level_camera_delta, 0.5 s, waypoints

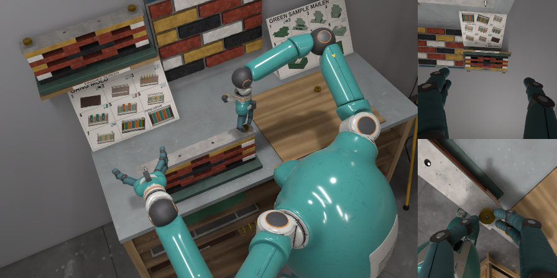R 17 1193 1081, 0 100 0, 36 0 93, 27, tips 0 -23 145, 12 19 146, -12 22 147. L -297 960 747, -40 24 88, -91 0 -41, 126, tips 0 75 145, 12 -74 147, -12 -74 147. Base. Camera 1421, -8 76 65, 99 10 0

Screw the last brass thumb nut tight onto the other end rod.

R614484658501441500517t500492501i500510501m500509500 L500499500500500500500 B500500500
